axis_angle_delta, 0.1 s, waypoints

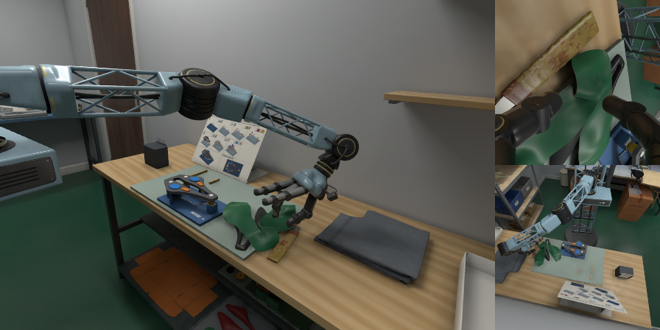R 619 -466 79, -51 36 -78, -64 45 62, 44, tips 0 -29 176, 30 124 158, 0 38 178, -30 125 157. Base. Camera -36 -726 514, 79 50 -36, 55 -84 4

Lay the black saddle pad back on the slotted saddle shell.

position: -0.7 0.1 -1.0; rotation: 0.46 0.38 -0.80 1.9; gripper: 4.4; thumb: 0.0 0.0 0.1; index: 0.0 0.1 -0.1; middle: 0.0 0.0 0.0; ring: 0.0 0.3 -0.3
base: 0.0 0.0 0.0
